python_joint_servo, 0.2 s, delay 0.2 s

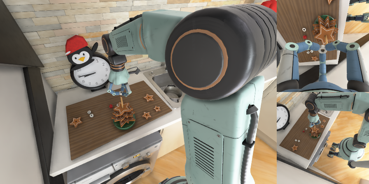R joints -5 10 94 0 69 -137, 456 40 1137, 0 1 -100, -79 62 1, 17, tips 0 -17 132, 14 8 132, -14 8 132. Torso joints 282. Base. Camera 44 170 1539, 64 -36 -68, -49 -87 0
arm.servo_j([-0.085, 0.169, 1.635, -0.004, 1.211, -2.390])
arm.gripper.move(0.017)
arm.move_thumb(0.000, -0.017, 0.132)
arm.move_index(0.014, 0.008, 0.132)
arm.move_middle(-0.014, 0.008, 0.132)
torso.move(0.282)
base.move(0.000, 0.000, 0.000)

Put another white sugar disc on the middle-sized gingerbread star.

arm.servo_j([-0.100, 0.140, 1.675, -0.010, 1.205, -2.349])
arm.gripper.move(0.002)
arm.move_thumb(0.000, -0.015, 0.131)
arm.move_index(0.009, 0.006, 0.130)
arm.move_middle(-0.011, 0.006, 0.130)
